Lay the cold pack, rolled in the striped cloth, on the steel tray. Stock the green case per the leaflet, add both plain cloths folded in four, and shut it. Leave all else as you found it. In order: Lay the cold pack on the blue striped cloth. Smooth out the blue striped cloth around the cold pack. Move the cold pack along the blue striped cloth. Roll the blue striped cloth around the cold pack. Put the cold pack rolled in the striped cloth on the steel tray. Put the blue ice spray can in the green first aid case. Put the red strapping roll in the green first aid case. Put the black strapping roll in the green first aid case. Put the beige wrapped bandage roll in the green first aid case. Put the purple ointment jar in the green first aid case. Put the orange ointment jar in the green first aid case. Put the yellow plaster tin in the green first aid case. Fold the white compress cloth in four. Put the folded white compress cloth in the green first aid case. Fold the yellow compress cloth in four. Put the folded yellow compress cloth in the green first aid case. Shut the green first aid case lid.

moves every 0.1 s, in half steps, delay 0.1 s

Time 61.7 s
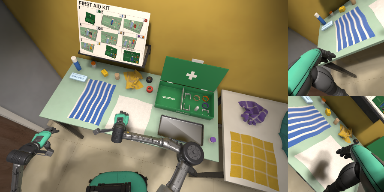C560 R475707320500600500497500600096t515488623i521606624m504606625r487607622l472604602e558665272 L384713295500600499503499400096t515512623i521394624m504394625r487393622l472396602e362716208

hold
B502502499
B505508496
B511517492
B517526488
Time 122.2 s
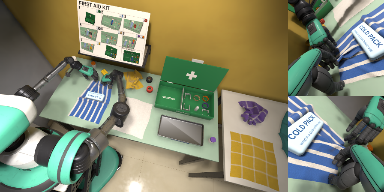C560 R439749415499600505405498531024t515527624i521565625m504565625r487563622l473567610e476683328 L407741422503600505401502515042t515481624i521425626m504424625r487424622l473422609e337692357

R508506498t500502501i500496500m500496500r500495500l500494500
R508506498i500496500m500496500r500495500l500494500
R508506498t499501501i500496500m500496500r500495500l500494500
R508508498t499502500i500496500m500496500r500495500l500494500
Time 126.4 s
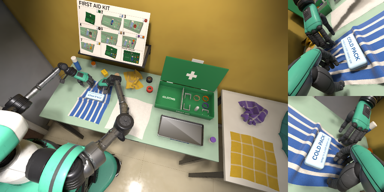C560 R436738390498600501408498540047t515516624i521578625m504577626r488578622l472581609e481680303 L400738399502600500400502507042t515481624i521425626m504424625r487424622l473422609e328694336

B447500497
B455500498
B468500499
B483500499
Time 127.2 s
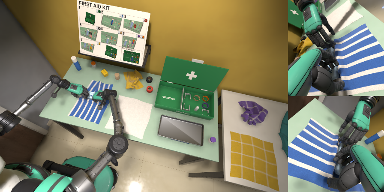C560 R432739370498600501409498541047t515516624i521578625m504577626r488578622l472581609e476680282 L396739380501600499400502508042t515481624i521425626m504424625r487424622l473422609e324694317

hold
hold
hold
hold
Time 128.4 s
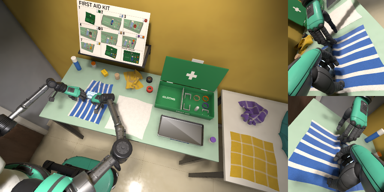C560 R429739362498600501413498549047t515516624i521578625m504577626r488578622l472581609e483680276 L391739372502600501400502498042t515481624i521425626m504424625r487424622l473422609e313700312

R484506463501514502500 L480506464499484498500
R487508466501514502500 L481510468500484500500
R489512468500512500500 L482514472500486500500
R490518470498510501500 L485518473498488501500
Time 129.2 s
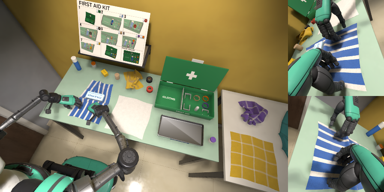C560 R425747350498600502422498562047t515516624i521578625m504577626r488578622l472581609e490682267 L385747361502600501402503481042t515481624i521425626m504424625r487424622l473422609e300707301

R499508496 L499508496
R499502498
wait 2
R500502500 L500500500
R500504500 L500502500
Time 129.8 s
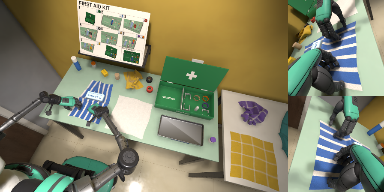C560 R425748350498600502422498562047t515516624i521578625m504577626r488578622l472581609e490682267 L385748360502600501402503480042t515481624i521425626m504424625r487424622l473422609e300708300

R500506500 L500506500
R500506500 L500508500
R499506498 L500506500
R499506498 L500506500
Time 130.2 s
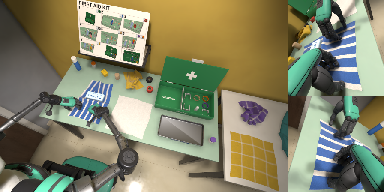C560 R424749350498600502422498562047t515516624i521578625m504577626r488578622l472581609e489683267 L385749360502600501402503480042t515481624i521425626m504424625r487424622l473422609e300708300

R500508500 L500506500
R500508500 L500508500
Rt500501500 L500508500
Rt501501500
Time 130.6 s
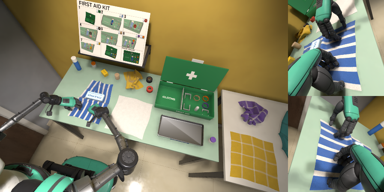C560 R424749350498600502422498562047t514515624i521578625m504577626r488578622l472581609e489683267 L385750360502600501402502480042t514482624i521425626m504424625r487424622l473422609e301708300

hold
Lt501500500
hold
Rt501502501
hold
R501506496 L499506496
R499508490 L497506490t501500501
R498506486 L495506485
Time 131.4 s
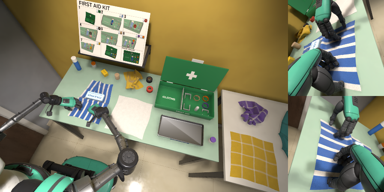C560 R424749349499600502422498562046t513517625i521578625m504577626r488578622l472581609e490683267 L385750359502600501402502480041t514481624i521425626m504424625r487424622l473422609e300708299

R496506482 L496506482t502501501
R496506482t503500500 L496506482t503502501
R496506482t503499500 L494506483
R498506482t504498500 L494508481
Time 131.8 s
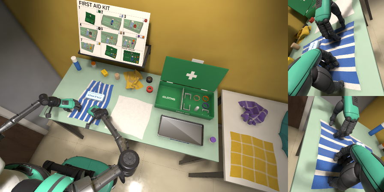C560 R424749346499600502421498562044t514518625i521578625m504577626r488578622l472581609e491682265 L384749356502600501402502480041t514480625i521425626m504424625r487424622l473422609e298709297

R498506482 L494508481t503502500
R496506482t503497500 L496506482t504503500
R496506482t503497500 L496506482
R496506482t503496500 L496506482
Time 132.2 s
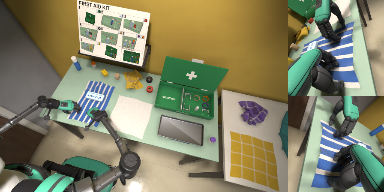C560 R423749343498600502421498562045t515518624i521578625m504577626r488578622l472581609e492682263 L384749353502600501402502480041t515481624i521425626m504424625r487424622l473422609e296709296

R498506482 L494506483t503503500
R496506482 L494506481t502503500
R496506482 L496506480
R498506482t501497500 L496506482
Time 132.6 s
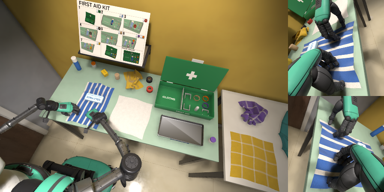C560 R422749340498600502422498562047t516516624i521578625m504577626r488578622l472581609e493682261 L383750349502600501402502480042t516482624i521425626m504424625r487424622l473422609e293709293

R498508482 L494506483
R498508482 L494506483
R496506482 L496506482t501502501
R498506482t502498501 L496506480
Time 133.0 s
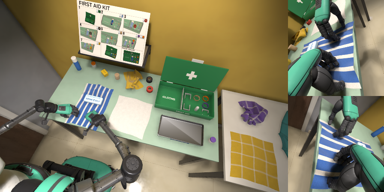C560 R422749336498600502422498562047t515515624i521578625m504577626r488578622l472581609e494682259 L382750345502600501402502480042t516482624i521425626m504424625r487424622l473422609e291709292

R498506482 L494506481
R498508482 L494508481
R496508482 L496506482
R496508482 L496506482
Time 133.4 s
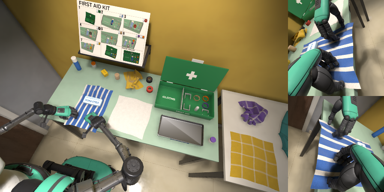C560 R421749333498600502421498562047t515516624i521578625m504577626r488578622l472581609e495682257 L381749342502600501402502480042t515481625i521425626m504424625r487424622l473422609e289709290

R498508482t502498501 L494506483
R499508484 L496506487
L498506492
hold
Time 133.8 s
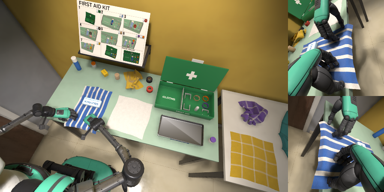C560 R421749331499600502421498562046t515516625i521578625m504577626r488578622l472581609e496682256 L381749339502600501402502480042t515482625i521425626m504424625r487424622l473422609e288709289

hold
hold
R499496498501506502500t503491500i500505500m500506500r500505500l500505500 L495496497499498496500t503508500i500495500m500495500r500494500l500494500
R499482503501510502500t503484499i500511500m500511500r500511500l501507500 L492482496500496494500t503512500i500493500m500493501r500492500l500493500
R497458511501518502500t501479499i500515500m500515500r500515500l501510499 L488460496502490487500t500509499m500493500l500494500
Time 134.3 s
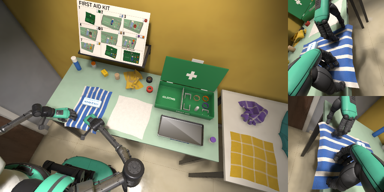C560 R421749331498600502423498564053t517512625i521580625m504580626r488581622l472584609e496682256 L380749339503600501402503479048t517486625i521422626m504422625r487422622l472419609e287709288

R497442518500524500500t499489499 L485446492505486482500t498502500l500497500
R497454522500528500500t498497500l500506498 L482462489506486479500t498498500
R494476525500526500500l499504498 L483484487508486479500
R493488530500526500500t499502500 L482498485509486476500
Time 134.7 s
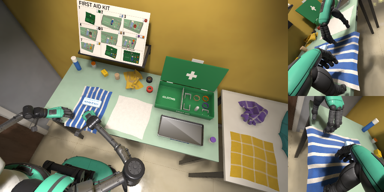C560 R420739335498600502436497576080t516498624i521593625m504593626r488594622l473593608e496680256 L378740337516599505406517471058t515490625i521418626m504417625r487417622l472414609e280706283

R492492534500526500500 L482500485511488477500
R491494537500526500500 L482502483511488477500
R489494537500524500500 L481502481511488477500
R490494539500524500500 L482502478511486477500
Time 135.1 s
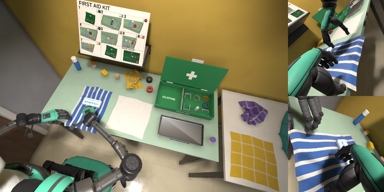C560 R418738342498600502451497587079t515500624i521593625m504593626r488594622l473592608e493682261 L375740334532593515414536464057t515489625i521418626m504417625r487417622l472414609e271703271

R490494539502526499500 L482502478511486477500
R490496539502526499500e475506532 L483502480511488477500
R490498539500526500500 L485502480511488477500
R492498539500524500500 L486504482509488476500
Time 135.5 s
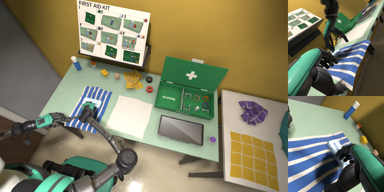C560 R416737351499600503468497595079t515500624i521593625m504593626r488594622l473592608e488685267 L371740330545585527425553460057t515489625i521418626m504417625r487417622l472414609e265697261

R491500537500524500500 L487504481510488478500
R493500536502524499500 L486504483512488479500
R494500533502522499500 L489504485514488479500
R495500531500518500500 L489508485516488478500
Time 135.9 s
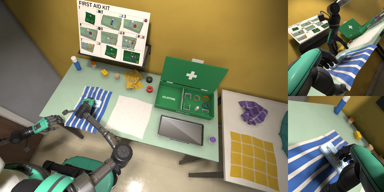C560 R414737360499600503488497599079t515500624i521593625m504593626r488594622l473592608e480687275 L369740326557572540440569459057t515489625i521418626m504417625r487417622l472414609e260688260

R495500529500516500500 L491510484518488479500
R495500529499516498500 L493514485518490479500
R495502529501518497500 L493516485517490480500
R497502528502518499500 L492518488517490480500
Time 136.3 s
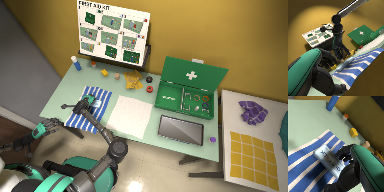C560 R413737365500600502498498600079t515500624i521593625m504593626r488594622l473592608e476688278 L367742324562559552454581464057t515489625i521418626m504417625r487417622l472414609e261690258

R497504528500516500500 L493522485517490482500
R496504527500516500500 L494524487517490480500
R496504527500516500500 L494524487517488480500
R498504526502516499500 L496526489517488480500
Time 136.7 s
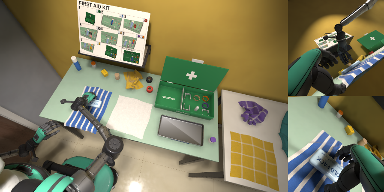C560 R413738372500600502513498599079t515500624i521593625m504593626r488594622l473592608e468689283 L365746321565540565471592473057t515489625i521418626m504417625r487417622l472414609e267700253

R497506524502516499500 L497526490517490482500
R497504518500512500500 L498520492513492487500
R499502511500506500500 L500512494508496491500
L499506498
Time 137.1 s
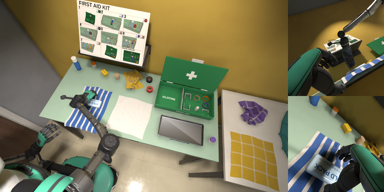C560 R412739376500600503521497598079t515500624i521593625m504593626r488594622l473592608e464689286 L365750320565526572482596481057t515489625i521418626m504417625r487417622l472414609e274707251

L500502500
L500500500
R500500500500502500500
hold
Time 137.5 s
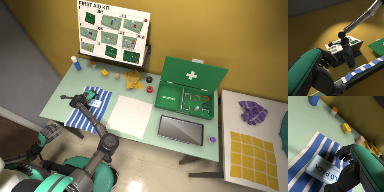C560 R412739376500600503521497598079t515500624i521593625m504593626r488594622l473592608e464689286 L365750320565526572483597481057t515489625i521418626m504417625r487417622l472414609e274708251

R500500500500500500500
hold
R500504500
R500510500
R500518500e500500500
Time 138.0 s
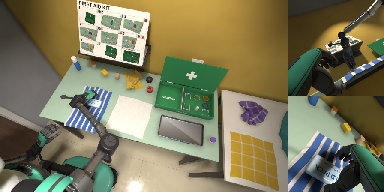C560 R412740376500600503522497598079t515500624i521593625m504593626r488594622l473592608e464689286 L365750320565526572483597481057t515489625i521418626m504417625r487417622l472414609e274708251

R501524502
R501528504500498500500
R501530502
R500522500
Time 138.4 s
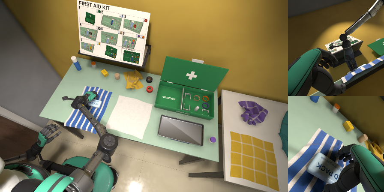C560 R412746377500600503521497598079t515500624i521593625m504593626r488594622l473592608e463690286 L365750320565526572483597481057t515489625i521418626m504417625r487417622l472414609e274708251

R500512500
R500504500
hold
R500500500
hold
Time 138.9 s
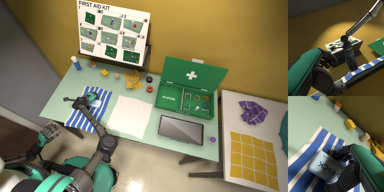C560 R413748377500600503521497598079t515500624i521593625m504593626r488594622l473592608e462691285 L365750320565526572483597481057t515489625i521418626m504417625r487417622l472414609e274708251

Rt500504500i500497500m500497500r500499500l500496501
Rt500506500i500495500m500495500r500496500l500494501
Rt500506500i500495500l499496500
Rt499506500i500495500m500495500r500496500l499500499
Rt499506500i500495500m500495500r500496500l499503498
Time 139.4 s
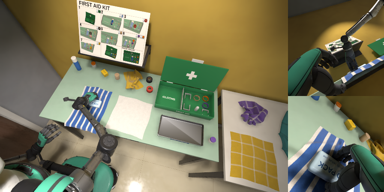C560 R412748377500600503521497598068t516505624i521589625m504589626r488590622l473583611e462691285 L365750320565526572483597481057t515489625i521418626m504417625r487417622l472414609e274708251

Rt500501500i500495500m500495500r500496500l499503498
Rt500499500i500495500m500495500r500496500l499508498
Ri500495500m500495500r500496500
Ri500495500m500495500r500495500
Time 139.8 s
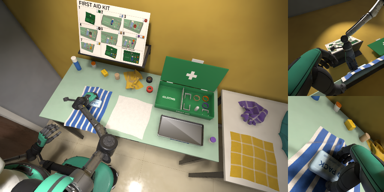C560 R412748377500600503521497598060t515506624i521582625m504582626r488585622l473588610e462691285 L365750320565526572483597481057t515489625i521418626m504417625r487417622l472414609e274708251

Ri500499500m500495500r500495500
Ri500501500m500494500r500495500
Rt500507500i500498500m500499499r500493500
Rt501516500i500493500m500497499
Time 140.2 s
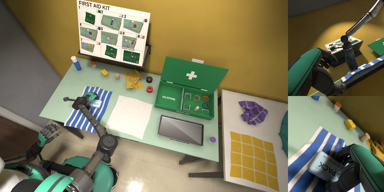C560 R413748377500600503521497598058t515506624i521580625m504578626r488578622l472590609e462691285 L365750320565526572483597481057t515489625i521418626m504417625r487417622l472414609e274708251

Rt501525498i500488499m500496499l500499500
Rt501525497i500489498m500494498r500496499
Rt501525497i499487498m500492498
Rl500498501
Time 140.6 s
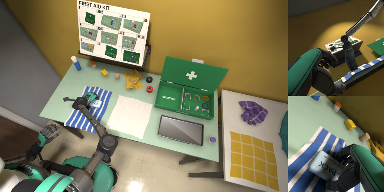C560 R413748376500600503521497598055t516509624i521579625m504579625r488578622l472589609e462691285 L365750320565526572483597481057t515489625i521418626m504417625r487417622l472414609e274708251

hold
hold
Rt500525497l500501500
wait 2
R499492498
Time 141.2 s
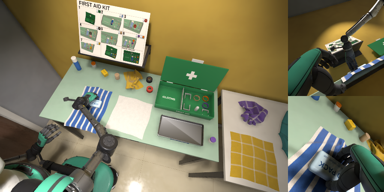C560 R412748377500600502521498598054t515509625i520578625m504578625r488578622l472588610e462691285 L365750320565526572483597481057t515489625i521418626m504417625r487417622l472414609e274708251

R496484495
R494478487
R493476477499502498500
R490482470
